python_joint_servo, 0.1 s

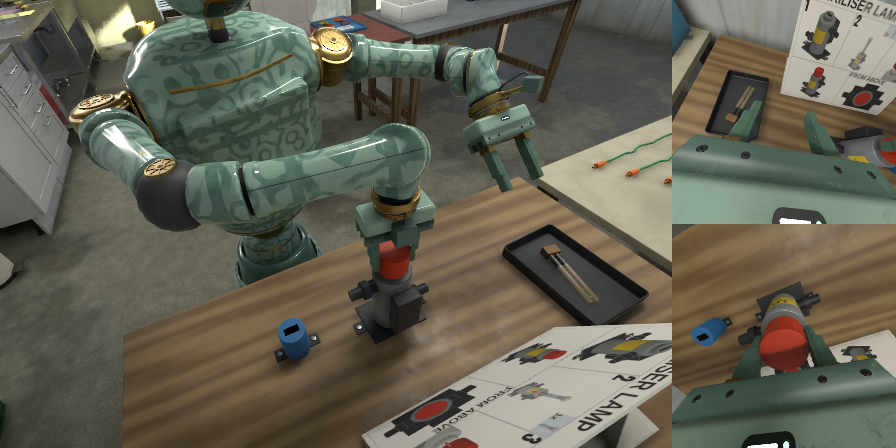R joints 102 -2 -88 66 -125 113 50, 523 54 182, -1 1 -100, 32 95 0, 54. L joints 66 68 -46 121 78 -79 -118, 569 311 249, 75 -13 -65, -18 -98 -1, 60. Torso joints 285. Base. Camera 798 -211 637, -62 36 -70, 57 82 -8
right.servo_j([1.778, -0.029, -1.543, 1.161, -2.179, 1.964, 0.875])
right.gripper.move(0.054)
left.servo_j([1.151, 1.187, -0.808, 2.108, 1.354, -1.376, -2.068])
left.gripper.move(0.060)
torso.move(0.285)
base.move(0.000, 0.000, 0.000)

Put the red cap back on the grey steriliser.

right.servo_j([1.755, -0.043, -1.510, 1.142, -2.249, 2.015, 1.340])
right.gripper.move(0.044)
left.servo_j([1.151, 1.187, -0.808, 2.107, 1.354, -1.375, -2.069])
